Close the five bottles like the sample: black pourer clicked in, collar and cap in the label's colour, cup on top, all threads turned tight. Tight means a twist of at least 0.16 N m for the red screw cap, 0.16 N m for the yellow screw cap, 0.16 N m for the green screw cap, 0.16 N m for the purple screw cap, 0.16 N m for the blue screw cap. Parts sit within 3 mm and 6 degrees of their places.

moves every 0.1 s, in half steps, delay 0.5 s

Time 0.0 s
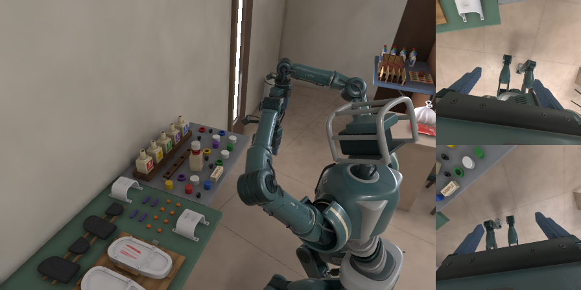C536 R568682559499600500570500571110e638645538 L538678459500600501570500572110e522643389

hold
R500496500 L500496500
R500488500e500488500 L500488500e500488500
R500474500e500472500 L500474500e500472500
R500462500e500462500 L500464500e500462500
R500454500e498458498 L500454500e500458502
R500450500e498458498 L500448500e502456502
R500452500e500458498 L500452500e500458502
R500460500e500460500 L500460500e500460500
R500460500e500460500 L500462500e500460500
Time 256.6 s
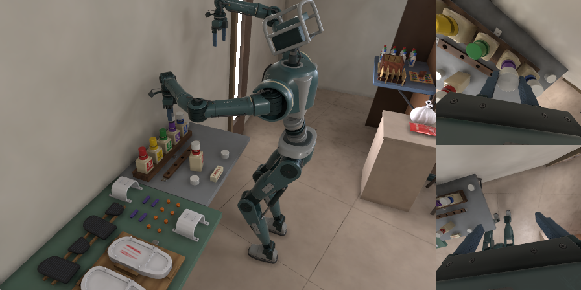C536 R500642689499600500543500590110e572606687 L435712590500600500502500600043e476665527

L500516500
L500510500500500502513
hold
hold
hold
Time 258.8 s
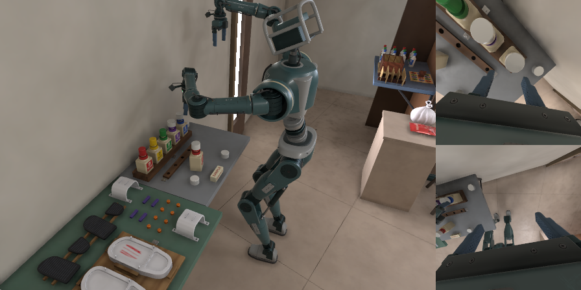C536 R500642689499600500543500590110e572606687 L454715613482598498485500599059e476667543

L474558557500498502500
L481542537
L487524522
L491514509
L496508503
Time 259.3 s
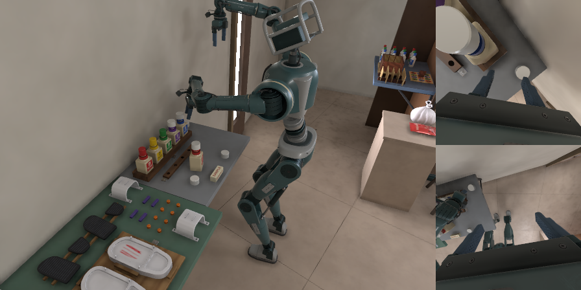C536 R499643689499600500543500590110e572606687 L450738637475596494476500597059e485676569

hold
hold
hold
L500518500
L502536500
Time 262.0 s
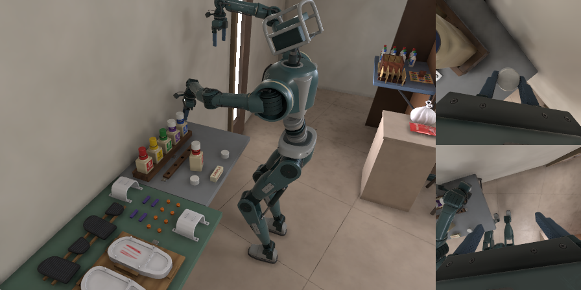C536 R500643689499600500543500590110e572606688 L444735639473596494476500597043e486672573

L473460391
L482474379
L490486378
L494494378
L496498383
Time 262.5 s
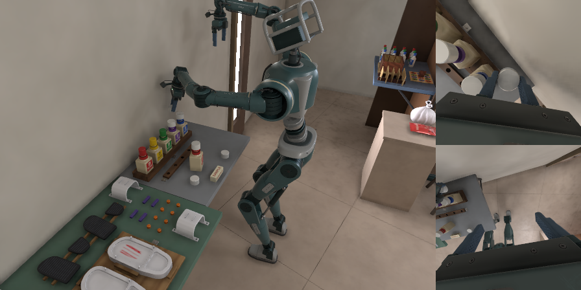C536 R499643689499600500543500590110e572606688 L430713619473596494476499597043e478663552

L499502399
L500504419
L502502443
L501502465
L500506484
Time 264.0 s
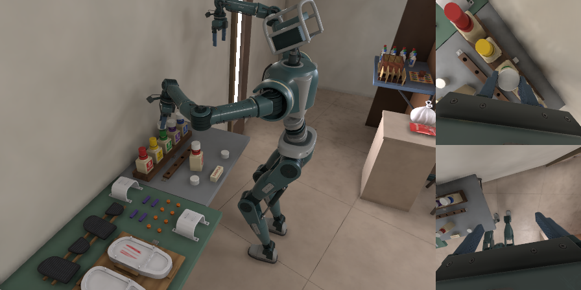C536 R499642689499600500543500590110e572606688 L426710569473596494476500597043e480663509

L500532500
L500522500
L500516500
L500510500500500502513
hold
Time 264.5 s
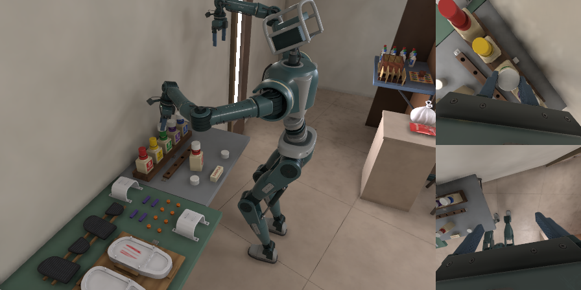C536 R499642689499600500543500590110e572606688 L426715570474596494476500597043e480666509

hold
hold
hold
hold
L500500500
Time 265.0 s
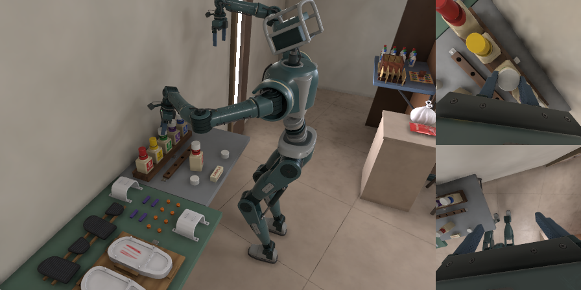C536 R500642689499600500543500590110e572606688 L426720570473596494476500597050e480667509

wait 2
L500486500
L502474500500500498500
L514468502501500496500
L531472503501500494503
L557494503503500491500
L582520506504500489500
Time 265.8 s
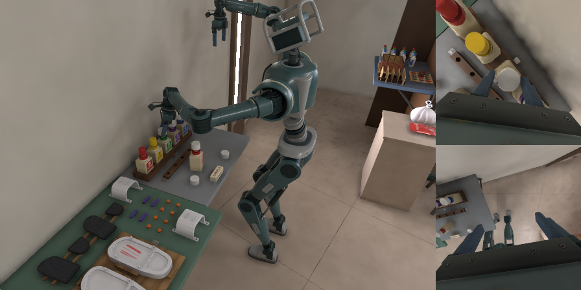C536 R499643689499600500543500590110e572606688 L426718570473596494476499597056e480667509

L603540501504500485500
L617550498503500481500
L623552498503500481500
L625554495504500483500
L624554493502500488500
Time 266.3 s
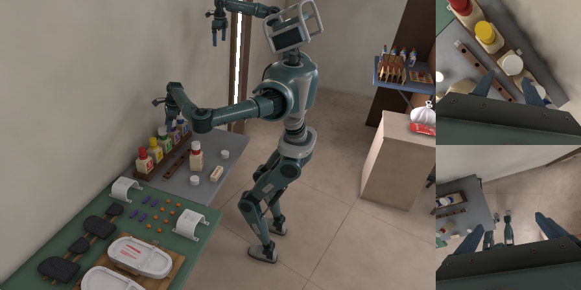C536 R499643689499600500543500590110e572606688 L438716570479598496476499597059e482666505

L626554493502500490500
L624550493503500491500
L618548492501500494500
L604544492501500494500
L586536495
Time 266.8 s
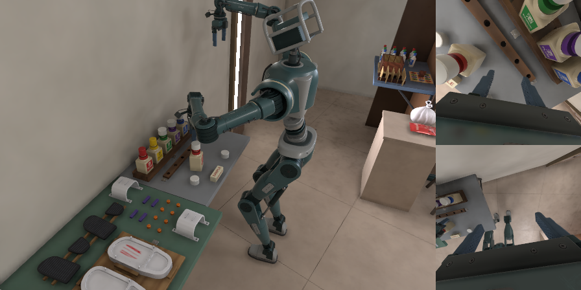C536 R499642689499600500543500590110e572606688 L475732569493600499476500597059e487672496

L560524497e501514506
L536516499
L516510500
L504506499
hold
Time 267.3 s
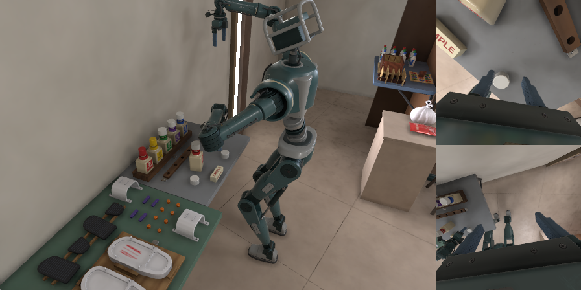C536 R499642689499600500543500590110e572606688 L501743567498600500476500597059e491680493

hold
hold
L500520500
L500538500
L500540500
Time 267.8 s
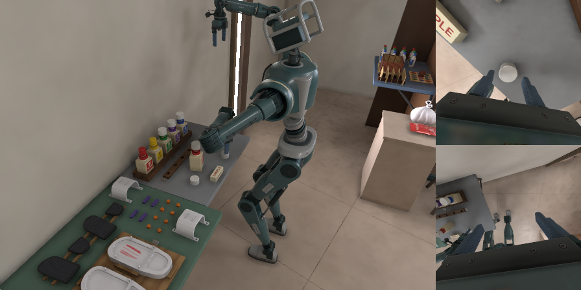C536 R499642689499600500543500590110e572606688 L506745567498600500476500597059e491681494

L500532500
L502518500
hold
hold
L500498500500500500480
hold
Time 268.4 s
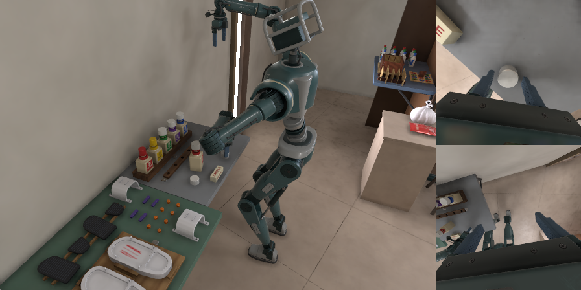C536 R499642689499600500543500590110e572606688 L505752567498600499476500597059e492684495

hold
hold
hold
hold
hold
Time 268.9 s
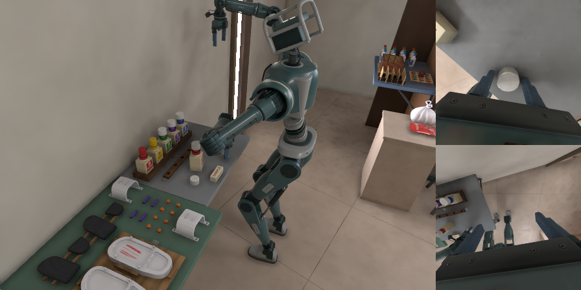C536 R499642689499600500543500590110e572606688 L506754567498600500476500597052e492684495

hold
L500488500
L496476499
L477460497500498500500
L457448496
L430444492500496500500
L407442490500494500500
L395440488500494500500
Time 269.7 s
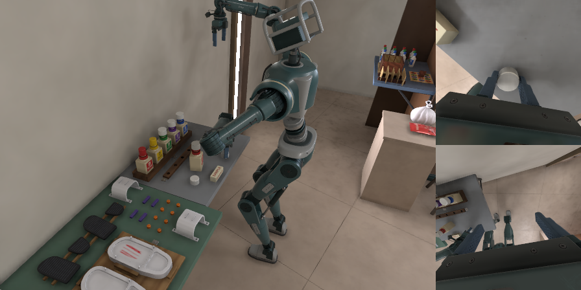C536 R499643689499600500543500590110e572606688 L506752567498600500476500597043e492683494

L393440486500494500500
L390440484498494500500
L394442482498494500500
L392442480500494502500
L391442476500494502500
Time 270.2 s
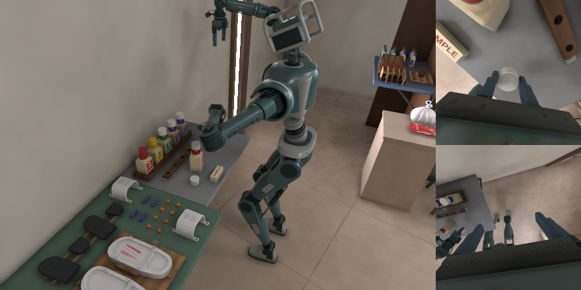C536 R499642689499600500543500590110e572606688 L488737565498600500472499596043e492673490

L391444474
L391450472500496500500
L388458470500496502500e477478534
L388468468498496502500
L398482471
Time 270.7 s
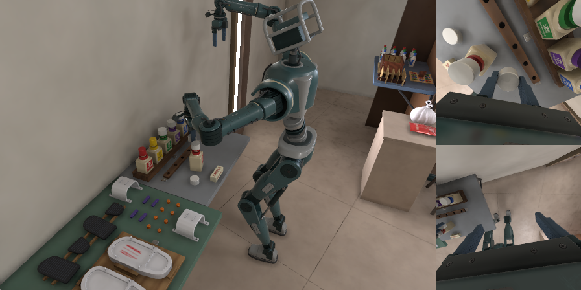C536 R499642689499600500543500590110e572606688 L458721560499600500467500594043e489667492

L418492478
L443498484
L464502489
L483506494
L496510499
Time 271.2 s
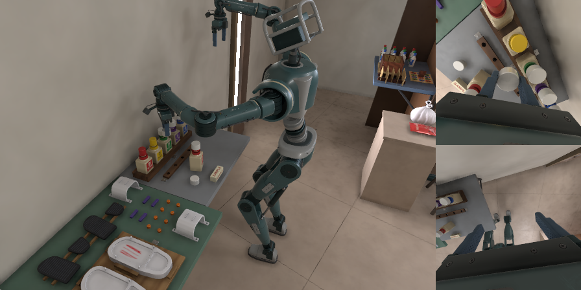C536 R499642689499600500543500590110e572606687 L426709552500600500464500593043e483663502

L500510500
L500508500
hold
hold
hold
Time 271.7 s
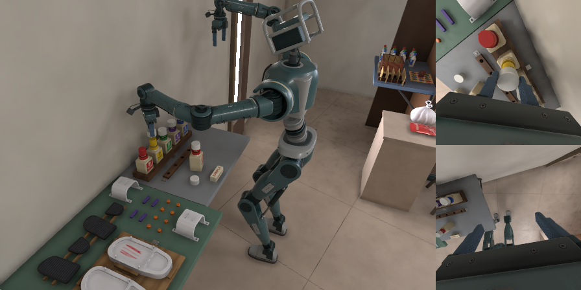C536 R499642689499600500543500590110e572606687 L418709549499600500464500593043e480662508

L502510502
L502522502
L500530500
L500534500
L500530500
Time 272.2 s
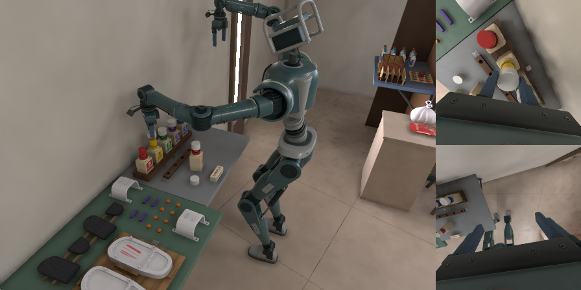C536 R499643689499600500543500590110e572606688 L418710549499600500464500593043e480663508

L500524500
L500516500
L500510500502500500513
hold
hold
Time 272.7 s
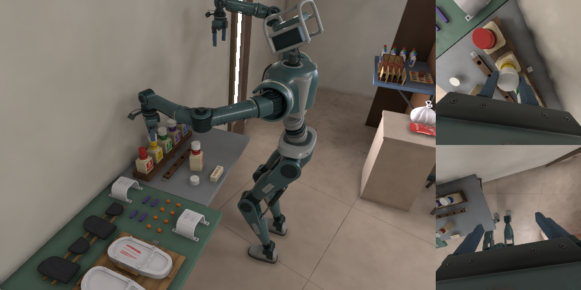C536 R499643689499600500543500590110e572606688 L418718549499600500463500593043e481666508

hold
hold
hold
hold
L500486500
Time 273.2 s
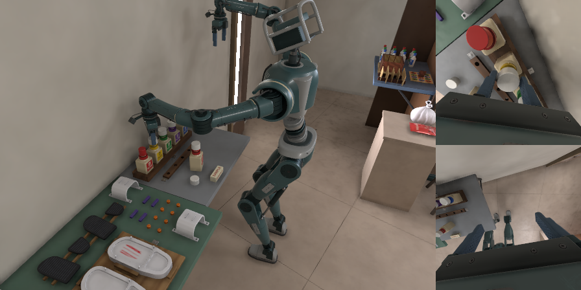C536 R499643689499600500543500590110e572606688 L418720549499600501464499593056e481667508

L502472500498500500500
L513460494
L530456483500500500503
L554470468
L578496454
L590528440
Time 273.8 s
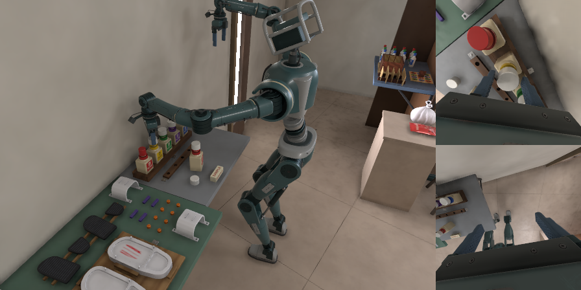C536 R499642689499600500543500590110e572606688 L418717549499600500463499593056e481666508

L593552433500500498500
L593570433
L589578436
L589582436
L588580440
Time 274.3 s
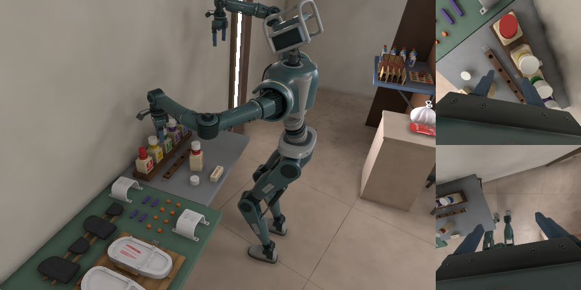C536 R499643689499600500543500590110e572606687 L434713539498600500463499593059e491664489

L579572450
L565558462
L546542473
L526526484
L511514494
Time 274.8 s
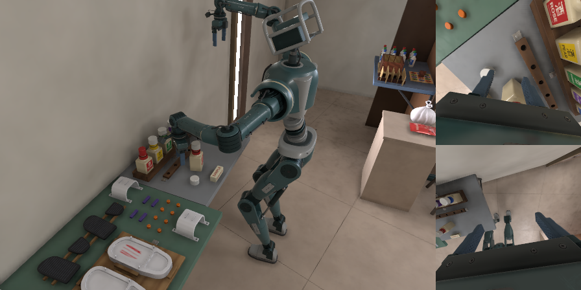C536 R499642689499600500543500590110e572606688 L458734521498600500463500593059e511663470

L504508497
hold
hold
hold
L500518500
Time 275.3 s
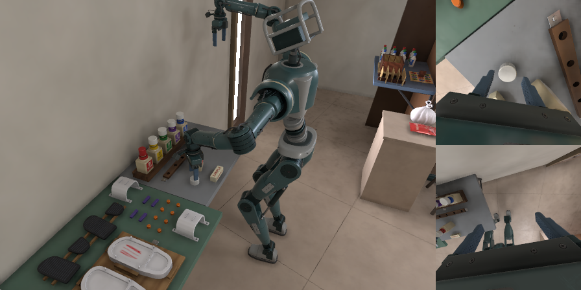C536 R499643689499600500543500590110e572606688 L469745515498600500464500593059e518660466

L500536502
L500540502
L502532500
L502518498
L500506500
hold
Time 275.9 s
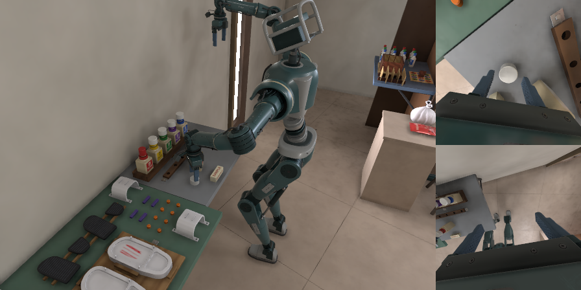C536 R500642689499600500543500590110e572606688 L469749515499600499464500593059e517661467

L500500500500500500480
hold
hold
hold
hold
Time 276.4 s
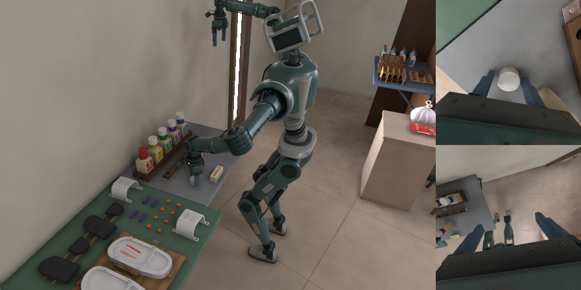C536 R499642689499600500543500590110e572606688 L469754515499600499464500593059e515663467

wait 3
L500488500
L496472501
L481454505500494500500
L459440508500490498500
L431428514500484498500
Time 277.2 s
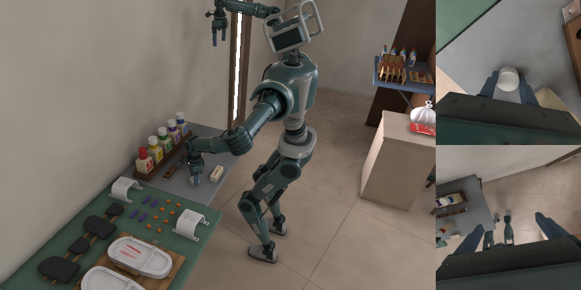C536 R499642689499600500543500590110e572606688 L469754515499600499464500593043e515663467

L412424519500480500500
L404422523500478502500e447512534
L402422521500478502500e440506543
L400422521500478500500e435502552
L400426523500478500500
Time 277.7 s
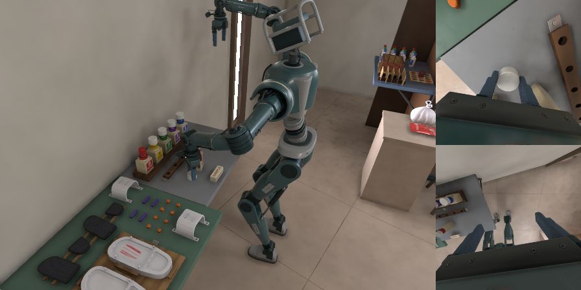C536 R500642689499600500543500590110e572606688 L461740516499600500457500590043e513662468

L397432526498480502500
L396440524498482502500
L404458521498488500500
L416476519500492502500
L441490513
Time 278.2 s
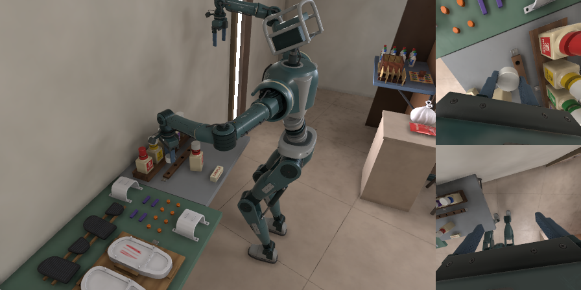C536 R500643689499600500543500590110e572606687 L437721522500600500441500580043e497664482

L465498507498498502500
L482506503
L494512501
L500512498
L502506498
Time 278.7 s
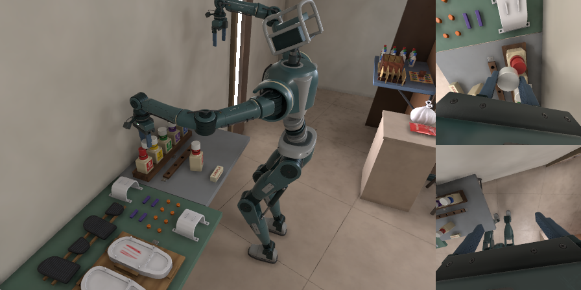C536 R499643689499600500543500590110e572606687 L411708529500600501431499572043e482662504

L502504500
hold
hold
hold
L500510500
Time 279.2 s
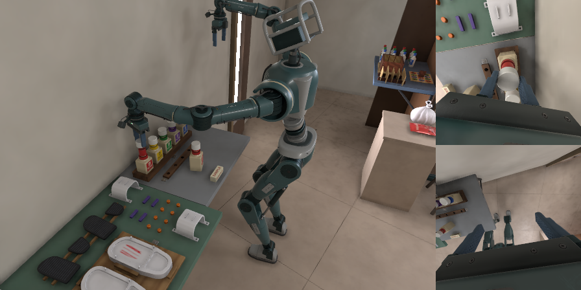C536 R499642689499600500543500590110e572606687 L409710529499600500430500572043e481662507

L500520500
L500530500
L500534500
L500530500
L500524500
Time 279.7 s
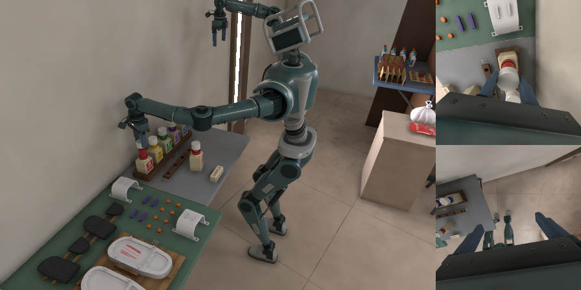C536 R500643689499600500543500590110e572606687 L409712529499600500430500572043e481662507

L500516500
L500510502500502500513
hold
hold
hold
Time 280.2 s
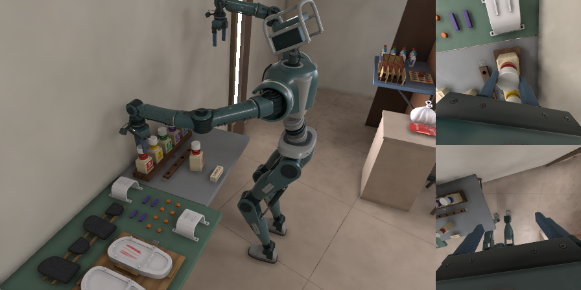C536 R499643689499600500543500590110e572606687 L409719529499600500430500572043e481666507

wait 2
L500488498
L502476498
L508462497
L521454491500498500529
L548460481
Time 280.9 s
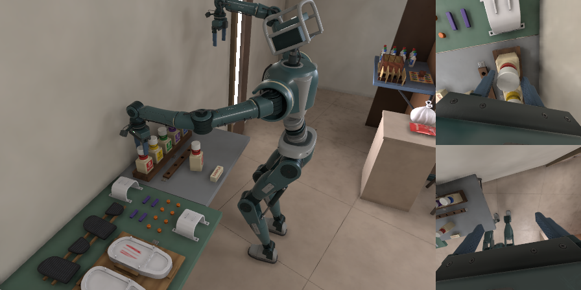C536 R500642689499600500543500590110e572606687 L409720530499600500431500572056e481666507

L574472467
L593478458
L603478456
L595480459
L580486466
